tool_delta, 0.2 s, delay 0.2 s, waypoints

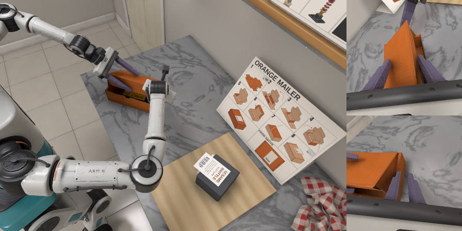R -58 809 687, -2 79 61, 90 28 -34, 20. L -187 775 728, 71 70 -11, -34 20 -92, 76. Base. Camera 1694, 0 82 57, 100 0 0

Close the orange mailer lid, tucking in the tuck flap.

R499501501498500500499 L492513507502499503499 B500500500
